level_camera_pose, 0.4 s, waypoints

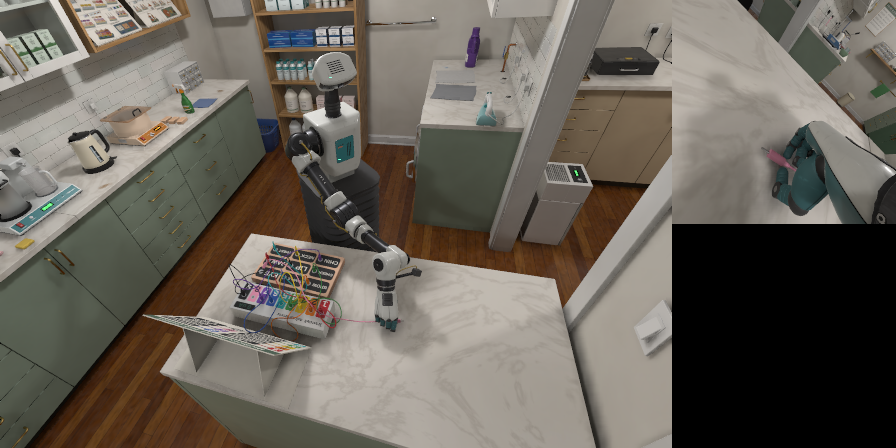R 98 1023 581, 0 100 -1, -6 -1 -100, 5, tips 17 32 106, 18 61 107, 6 43 74, -10 40 66, -21 39 59. Base. Camera 1898, -6 68 73, 100 9 0
R524756395500600499494499400005t500500500i500500500m500500500r500500500l500500500 B500500500

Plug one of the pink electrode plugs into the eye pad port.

R524755396500600500494500400006t500499500i499501501
